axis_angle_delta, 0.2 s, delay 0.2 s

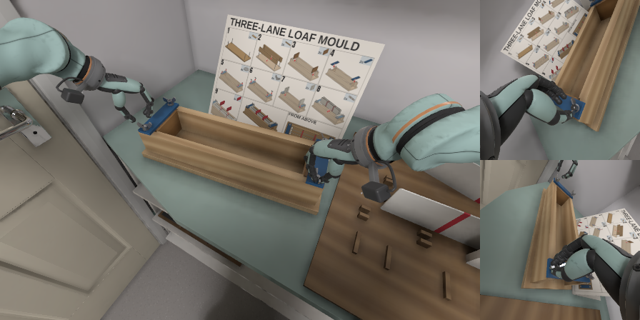R 418 -156 116, -1 -1 -100, 78 63 -1, 3, tips 10 31 104, 18 40 103, 6 53 106. L 583 243 141, 0 0 -100, -64 77 0, 22, tips 12 -22 104, 20 -57 105, 5 -56 105. Base. Head 0 40. Camera 163 0 468, 65 0 -76, 0 -100 0

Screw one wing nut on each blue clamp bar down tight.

right position: 0.4 0.2 0.1; rotation: 0.00 -0.01 -1.00 39.9; gripper: 0.0; thumb: 0.4 1.5 -0.5; index: 0.0 -0.2 -0.1; middle: -0.1 -1.2 -0.5
left position: 0.0 0.0 0.1; gripper: 2.1; thumb: 0.0 0.0 0.0; index: 0.0 0.0 0.0; middle: 0.0 0.0 0.0
base: 0.0 0.0 0.0
head: -0.1 0.0
